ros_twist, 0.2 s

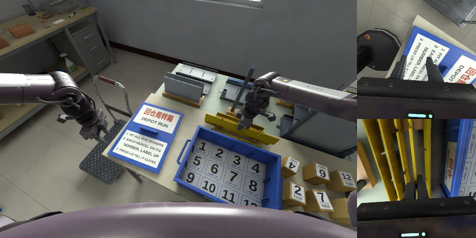R 524 -316 892, 0 0 -100, -91 42 0, 4. L 432 324 963, 0 0 -100, 100 0 0, 40. Base. Head 0 54. Camera 130 0 1514, 58 0 -81, 0 -100 0

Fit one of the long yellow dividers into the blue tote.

right_twist: {linear: {x: -0.031, y: 0.014, z: 0.200}, angular: {x: 0.00, y: 0.00, z: 0.00}}
right_gripper: {position: 0.000}
left_twist: {linear: {x: 0.000, y: 0.000, z: 0.000}, angular: {x: 0.00, y: 0.00, z: 0.00}}
left_gripper: {position: 0.040}
cmd_vel: {linear: {x: 0.000, y: 0.000}, angular: {z: 0.00}}
head: {pan: 0.00, tilt: 0.00}
